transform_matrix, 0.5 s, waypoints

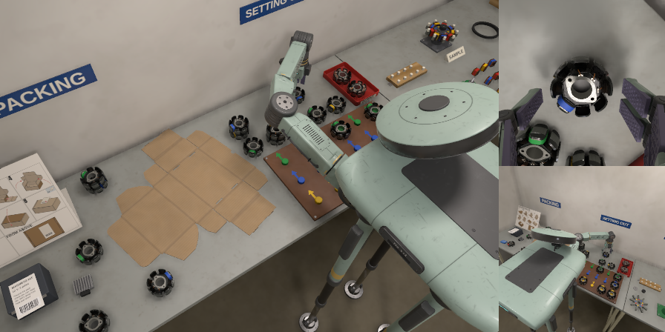R 807 -210 55, 0 0 -100, 57 -82 0, 93. Base. Camera -113 639 1225, 48 -32 -82, -55 -83 0
matrix: 0.820 0.572 -0.002 0.807 0.572 -0.820 0.000 -0.210 -0.002 -0.001 -1.000 0.055; gripper: 0.093
base: 0.000 0.000 0.000

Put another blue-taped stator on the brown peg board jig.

matrix: 0.820 0.572 -0.001 0.807 0.572 -0.820 0.000 -0.213 -0.001 0.000 -1.000 0.021
